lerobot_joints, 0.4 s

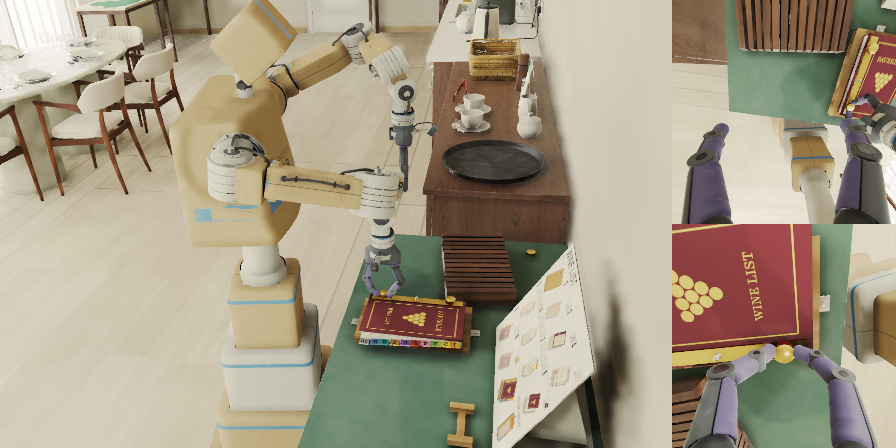R joints 83 7 -109 94 -71 -9 16, 330 -106 73, -1 0 -100, -94 33 0, 17, tips 0 -17 145, 0 17 146. L joints 116 8 -103 89 -81 26 -100, 394 111 304, 0 0 -100, 0 -100 0, 126, tips 0 75 146, 0 -74 147. Torso joints 583. Base. Camera 318 -1424 1007, -6 87 -48, 100 4 -6
{"right_j1.pos": 82.5, "right_j2.pos": 7.5, "right_j3.pos": -108.5, "right_j4.pos": 94.3, "right_j5.pos": -71.2, "right_j6.pos": -9.2, "right_j7.pos": 15.9, "right_grip.pos": 14, "right_thumb_x.pos": 0.0, "right_thumb_y.pos": -16.7, "right_thumb_z.pos": 144.9, "right_index_x.pos": 0.0, "right_index_y.pos": 17.2, "right_index_z.pos": 145.7, "left_j1.pos": 116.4, "left_j2.pos": 7.9, "left_j3.pos": -103.0, "left_j4.pos": 89.0, "left_j5.pos": -81.3, "left_j6.pos": 25.8, "left_j7.pos": -99.9, "left_grip.pos": 100, "left_thumb_x.pos": 0.0, "left_thumb_y.pos": 74.6, "left_thumb_z.pos": 146.0, "left_index_x.pos": 0.0, "left_index_y.pos": -74.1, "left_index_z.pos": 146.5, "t1.pos": 583.4, "forward.pos": 0.0, "left.pos": 0.0, "turn_left.pos": 0.0}

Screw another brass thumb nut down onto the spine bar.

{"right_j1.pos": 82.1, "right_j2.pos": 7.3, "right_j3.pos": -107.8, "right_j4.pos": 94.0, "right_j5.pos": -71.8, "right_j6.pos": -9.6, "right_j7.pos": 67.9, "right_grip.pos": 2, "right_thumb_x.pos": 0.0, "right_thumb_y.pos": 5.7, "right_thumb_z.pos": 133.8, "right_index_x.pos": 0.0, "right_index_y.pos": -17.6, "right_index_z.pos": 126.7, "left_j1.pos": 116.4, "left_j2.pos": 7.8, "left_j3.pos": -103.1, "left_j4.pos": 88.8, "left_j5.pos": -81.3, "left_j6.pos": 25.8, "left_j7.pos": -100.0, "left_grip.pos": 100, "left_thumb_x.pos": 0.0, "left_thumb_y.pos": 74.6, "left_thumb_z.pos": 146.0, "left_index_x.pos": 0.0, "left_index_y.pos": -74.1, "left_index_z.pos": 146.5, "t1.pos": 583.5, "forward.pos": 0.0, "left.pos": 0.0, "turn_left.pos": 0.0}
